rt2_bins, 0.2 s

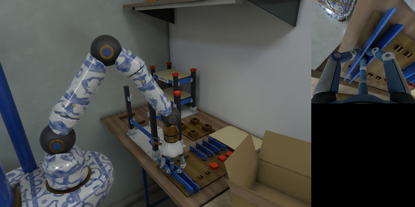R 438 -124 27, 0 0 -100, 100 0 0, 18, tips 0 -17 146, 15 9 147, -15 8 146. Base. Camera 23 -728 649, 47 79 -40, 84 -53 -7

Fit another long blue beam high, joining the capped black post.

0 128 128 128 128 128 128 223 128 128 128 128 128 128 128 128 128 128 128 128
